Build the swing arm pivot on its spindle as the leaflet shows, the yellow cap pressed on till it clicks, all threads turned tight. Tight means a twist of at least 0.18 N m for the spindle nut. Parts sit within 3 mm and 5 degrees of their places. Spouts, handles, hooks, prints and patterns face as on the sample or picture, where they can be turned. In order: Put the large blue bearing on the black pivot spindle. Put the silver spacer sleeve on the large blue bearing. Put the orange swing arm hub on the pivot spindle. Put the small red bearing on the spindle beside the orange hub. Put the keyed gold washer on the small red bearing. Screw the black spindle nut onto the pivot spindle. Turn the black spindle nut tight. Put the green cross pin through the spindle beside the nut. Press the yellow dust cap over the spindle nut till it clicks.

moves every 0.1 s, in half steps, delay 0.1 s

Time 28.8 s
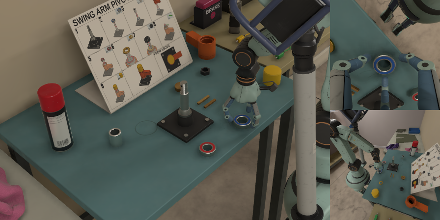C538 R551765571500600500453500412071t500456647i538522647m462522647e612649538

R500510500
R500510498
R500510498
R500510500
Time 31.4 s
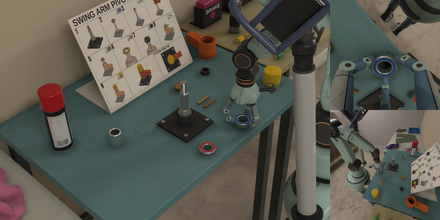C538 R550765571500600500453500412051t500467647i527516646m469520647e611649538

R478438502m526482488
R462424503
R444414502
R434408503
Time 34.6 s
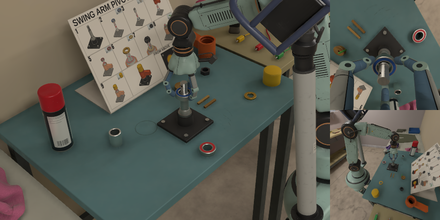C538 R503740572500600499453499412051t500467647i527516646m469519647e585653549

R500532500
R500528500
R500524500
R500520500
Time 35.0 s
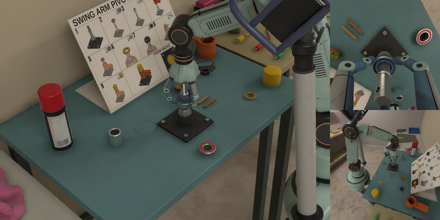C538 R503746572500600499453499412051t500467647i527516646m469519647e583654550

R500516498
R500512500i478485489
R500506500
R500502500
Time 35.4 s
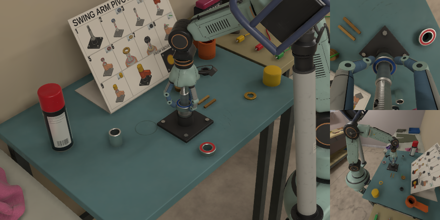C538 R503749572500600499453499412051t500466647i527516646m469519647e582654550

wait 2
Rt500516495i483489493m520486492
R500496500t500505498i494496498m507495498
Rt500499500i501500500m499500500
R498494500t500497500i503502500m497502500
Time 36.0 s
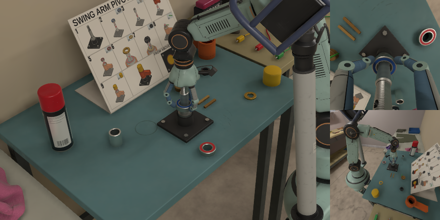C538 R503749572500600499453499412053t500465647i528516646m468519647e582654550

R498488500t500496500i504502500m496502500
R500484500t500502500i498499500m502498500
R500484500t500507499i493496499m508495499
R500488500t500510498i488493497m512493497
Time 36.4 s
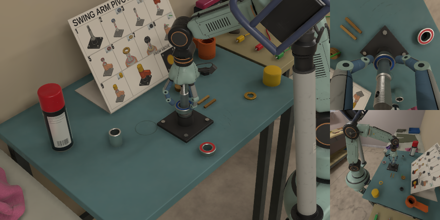C538 R503746572500600499453499412056t500464647i529517646m467519647e583654550

R500492500t500505500i497498500m504497500
R500496500t500503501m503498501
Rt500500501i500500501m501500501
R500502500t500505498i494497498m507496498
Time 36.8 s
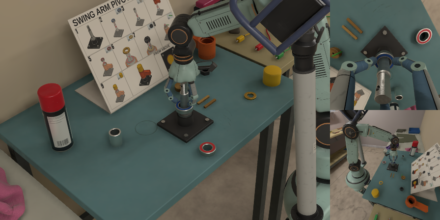C538 R503745572500600499453499412041t500471646i524513646m474515646e583654550

R500508500t500502500i498499500m502499500
R500514500t500500501i503502501m499500501
R500514500t500498501
R500514500t500497500i505503501m497502500
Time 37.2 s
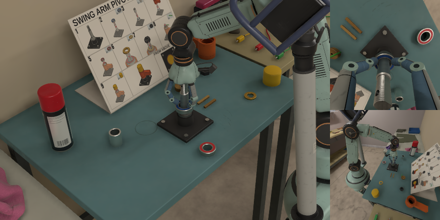C538 R503747572500600499453499412037t500473647i523513646m477513647e583654550

R500514500t500497500
R500514500m498501500
R500518500
R500520500m498502501
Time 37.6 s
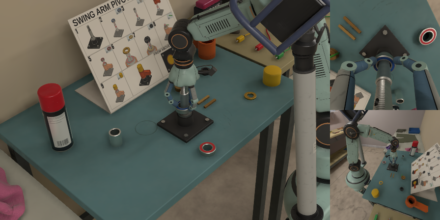C538 R503749572500600500453499412043t500470646i526515647m475514646e582654550

R500522498
R502522498m498503502
R502524498t500499501m498504502
R502526498
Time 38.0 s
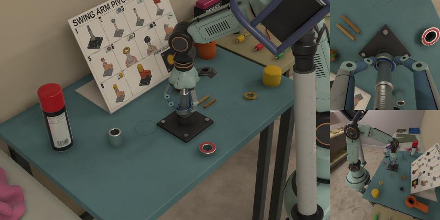C538 R502751573499600500453500412044t500470646i527516647m475514645e581655550

R500526498i498499500
R500520498t500496501i499500499m494504503
R500508498m493504503
R500492498t500496501m492505503
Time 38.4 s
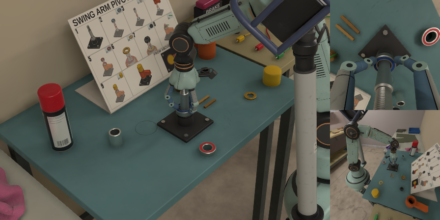C538 R503752572499600500453499412044t500470646i527516647m476515645e581655550

R500474498t500496501i501500500m492505503
R500462500t500499500m498501500
R502474500t500501500m502498499
R500492500
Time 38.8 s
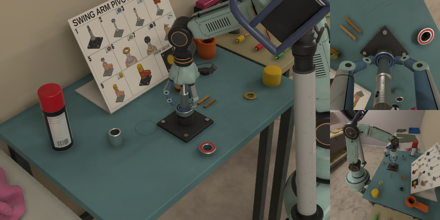C538 R503746572500600499453499412052t500466647i528516646m469519648e583654550

Rm502498499
hold
Rt500505499i497498500m505497499
Ri496498499m505497499
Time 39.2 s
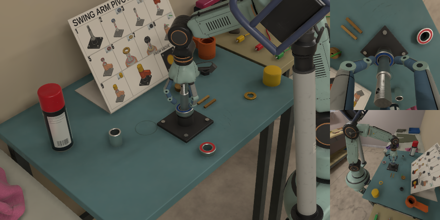C538 R503746572500600499453499412049t500467647i528516646m472517647e583654550

Ri497499500m503498500
Rt500503499i497498499m503498499
Rt500499500i501501500m499500500
Rt500503499i497498499m504498499
Rt500506499i493496498m507496498
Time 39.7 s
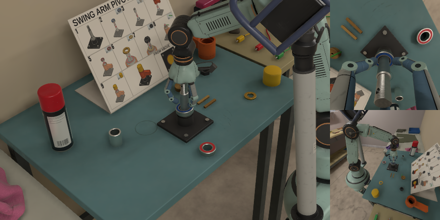C538 R503746572500600499453499412040t500472646i524514646m476514646e583654550

Rt500508498i490494497m510494497
Rt500497501i503502501m497502501
hold
R502506500t500494502m493504503
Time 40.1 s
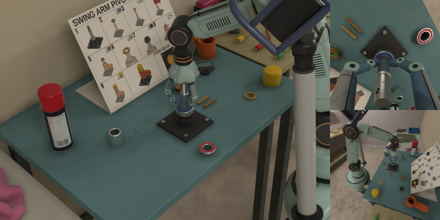C538 R503746572500600499453499412031t500475645i520511645m480512645e583654550

R500512500t500498501m497502501
R500514500i501500501m499500500
R500514500t500498500i502501501m499501500
R500514500
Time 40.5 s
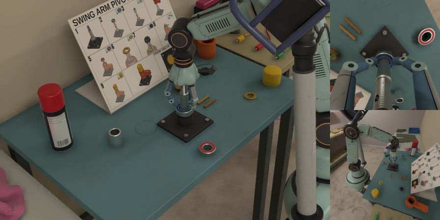C538 R503748572500600499453499412041t500472647i525514646m475514647e582654550

R500514500
R500514500
R500514500m499500500
R500514500
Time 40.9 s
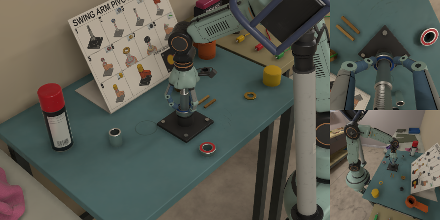C538 R503751572500600499453499412043t500470647i526515647m475515646e581655550

R500518500
R500524500
R500528498m498500501
Ri500501500
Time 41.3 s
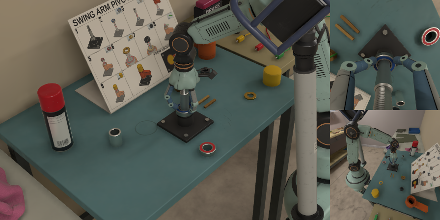C538 R502752572499600500453499412043t500470646i526515647m475515645e581655550

R502524500t500497500i502502499m495501502
R502508500i502502500
R500490500m494501503
R500472500t500498501m494501503
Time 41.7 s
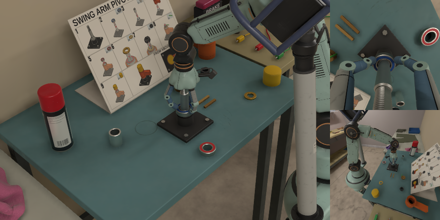C538 R503751572500600499453499412047t500468646i528516646m473515646e581655550

R502462498t500500501m499501501
R502474498t500501500m502500499
R500492500
hold
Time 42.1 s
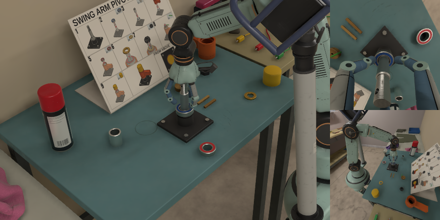C538 R503746572500600499453499412049t500468647i528516647m472516647e583654550

hold
Rt500504500i496498500m504498500
Rt500503499i495497499m504498499
Rt500503500i497498500m503498500
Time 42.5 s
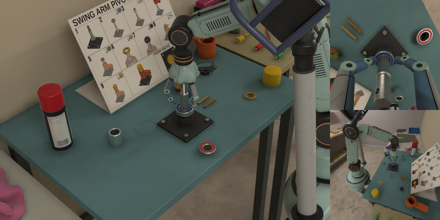C538 R503746572500600499453499412045t500470647i527516647m474515647e583654550

Rt500503499i497498499m503498499
Rt500499500i501500500m499500500
Rt500502500i496497499m504498499
Rt500500501i500500501m500500501
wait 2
R500504500i501501500m499501500
R500510500
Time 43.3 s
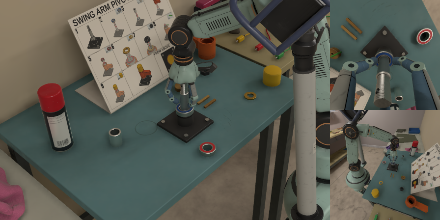C538 R503746572500600499453499412039t500472647i524513647m476514647e583654550

R498514500
R498514500t500497500i502501500m498501500
R500514500
R500512500t500498500
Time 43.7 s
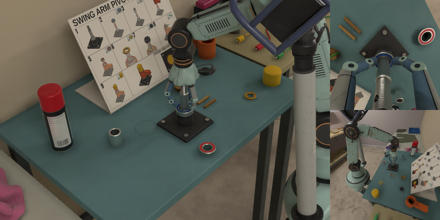C538 R502749572500600499453499412042t500471647i525514647m475515647e582655550

R500512500
R500514500
R500514500
R500514500
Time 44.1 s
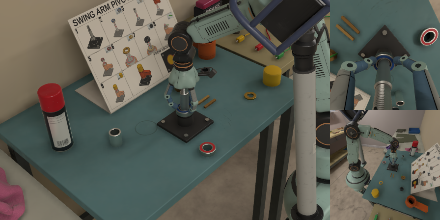C538 R503751572500600499453499412044t500470647i526515647m474515647e581655550

R502518500
R502522500
R502528500m498500502
R502532500
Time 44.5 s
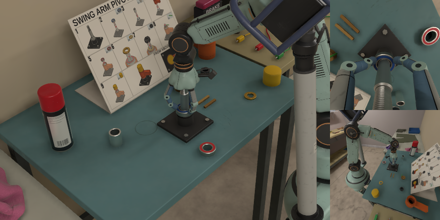C538 R502752572499600500453499412044t500470646i526515647m475515645e581655550

R502532500
R502530500t500498501i502502500m496501503
R502512500t500498500m495502503
R502490500t500497500m494502503
R502472500m494502503
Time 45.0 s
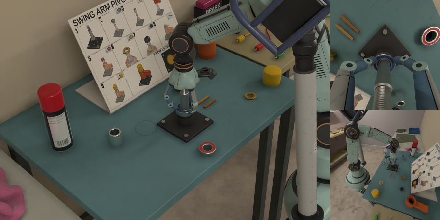C538 R502752572499600500453499412045t500469646i527516647m475515645e581655550

R500462500t500499501m498501501
R500474500t500501500i500499500m502499499
hold
hold
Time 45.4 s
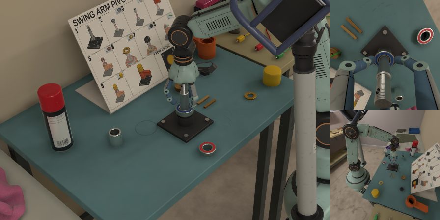C538 R503746572500600499453499412050t500467647i528517647m470517648e583654550

R500500500
R500496500t500498500i501501500m499501500
R500484500
R500466500
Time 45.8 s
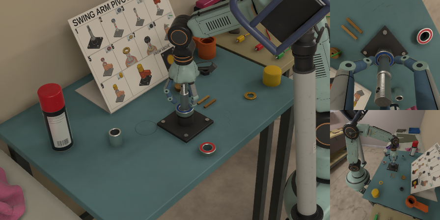C538 R503745572500600499453499412049t500467646i528516647m472516647e583654550

R500446500
R498432500
R488420499500500504500
R472424496501500508500
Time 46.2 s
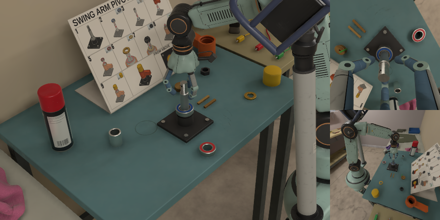C538 R502732572499600499453499412051t500466647i529517647m471517647e586653549

R441470490503500518500
R410520483504500528500
R396542476502500532500
R395546468503500534500
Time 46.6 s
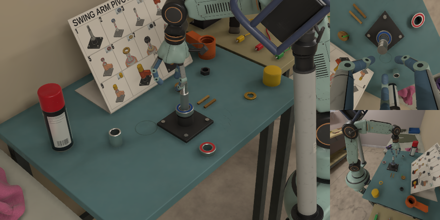C538 R490727570487599501453495412052t500466647i529517647m471517647e583654549

R400546457503500534500
R406544449503500534500
R409546441505500534500
R415546436502500530500
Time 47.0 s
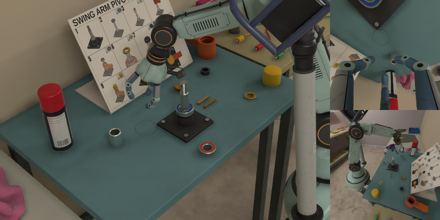C538 R468736562465593504455487412052t500466647i529517647m471517647e575657548

R430544451500498502500
R446544474498500472500
R455542489495500458500
R466534497495500458500
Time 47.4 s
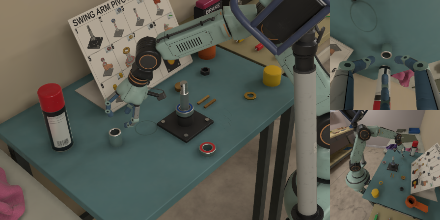C538 R452746552464593504455487411052t500466647i529517647m471517647e560664546

R478526500497500462500
R484520499498500470500
R486516501496500476500
R490512501499500482500
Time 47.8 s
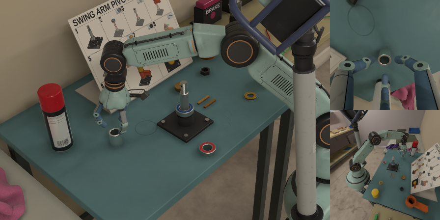C538 R447752551492600501453497412052t500466647i529517647m471517647e540681546

hold
R500502500500502498500
hold
R500500500500500500500
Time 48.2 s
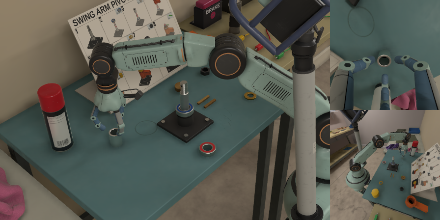C538 R447754551500600500453500412052t500466647i529517647m471517647e534688545

R498502500
R502508502
R506514502
R504520502
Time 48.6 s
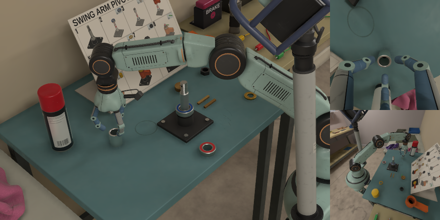C538 R447755551500600500453500412052t500466647i529517647m471517647e534688546

R500526500t500505500i495497500m505497500
R500524500
R500518500t500505500i495497500m505497500
R500510500t500505500i495497500m505497500
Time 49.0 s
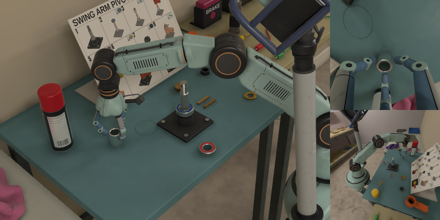C538 R447760551500600500453500412044t500470647i526515647m474515647e534688546

Rt500505500i495497500m505497500
R500500500t500502500i495497500m503499500
Rt500502499i497498498m504498498
Rt500507497i491495495m510494495
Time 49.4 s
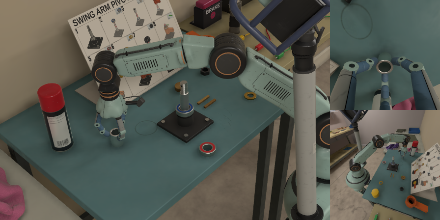C538 R447761551500600500453500412036t500473647i522513647m477513648e534688546

Rt500510496i488493494m513492494
R500498500
R500486500
R502470500
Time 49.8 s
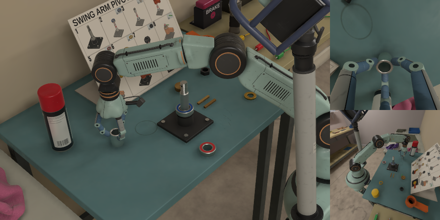C538 R447761551500600500453500412034t500474646i521512646m478512646e534688546

R512456499
R526444500t500510497i488493495
R548434502t500511496i486492494m514491494
R567430505t500513495i484491493m516490493
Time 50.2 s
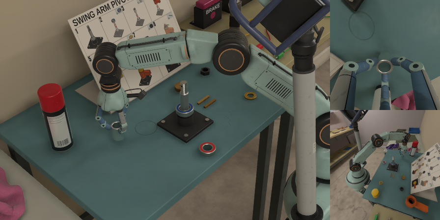C538 R450752551500600500453500412034t500474646i521512646m478512646e538684546

R579426510i484491492m516490492
R583420516
R580418522
R579420530
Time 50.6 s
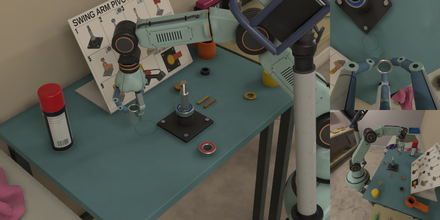C538 R468733554499600500453500412033t500474646i521512646m479512646e558665547

R575420538
R572422545
R574436549
R574456549
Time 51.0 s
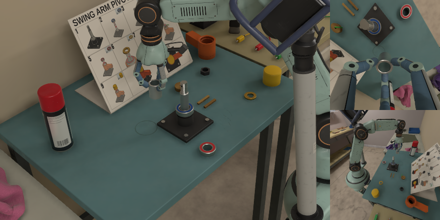C538 R482718561499600500453500412033t500474646i521512646m479512646e570659548

R571480541500500498500
R564500529
R552508520
R537506515
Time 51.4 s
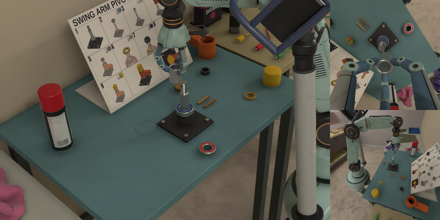C538 R498713570499600500453500412033t500474646i521512646m479512646e583654549

R519504509
hold
hold
Rt500514495i485490493
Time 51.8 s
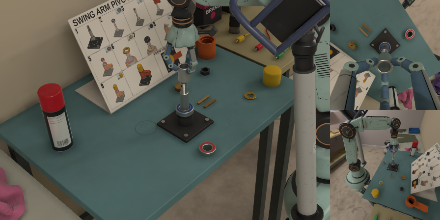C538 R503714572500600500453500412033t500474646i521512646m479512646e588653548

hold
R498506498
R496514498
R496520500
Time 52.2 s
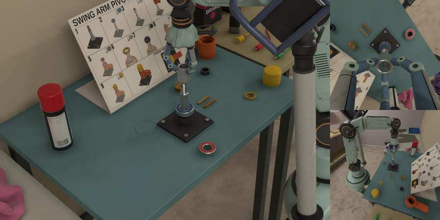C538 R502714572500600500453500412033t500474646i521512646m479512646e587653548

R498524500
R500530500
R500534500
R500536500
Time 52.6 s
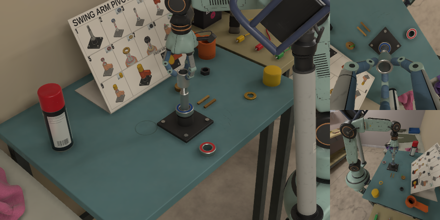C538 R502720572500600500453500412033t500474646i521512646m479512646e587653548

R500538500
R500542500
R500540500
R500538500
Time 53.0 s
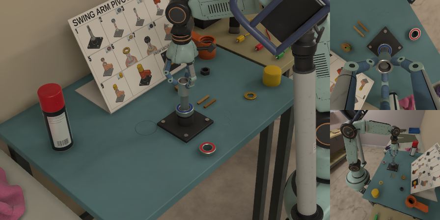C538 R502729572500600500453500412033t500474646i521512646m479512646e586653549

R500536498
R500534498
R500528500m515489492
R500524500
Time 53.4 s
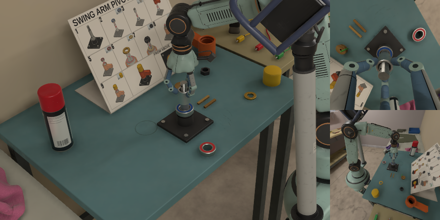C538 R502737572500600500453500412033t500474646i521511646m479512646e584653549

R500520498
R500516498
R500512500
R498508500
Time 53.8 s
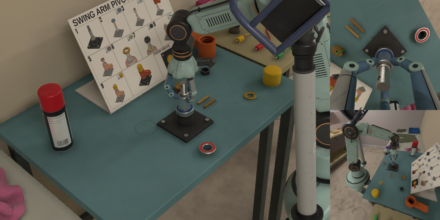C538 R502742572500600500453500412033t500474647i521511646m479512646e583654549

R500508498
hold
hold
hold
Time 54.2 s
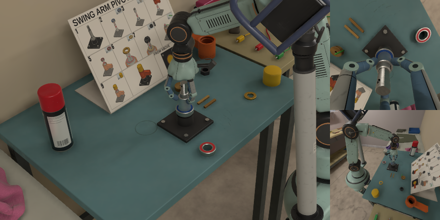C538 R502743572500600500453500412033t500474647i521511646m479511646e583654550

R498502500t500507497i492495497m508495497
R498500500t500501500i499500500m501500500
R500500500t500498500i502501500m498501500
R500500500t500496500i503502500m496502500
Rt500494500i507504500m494504500
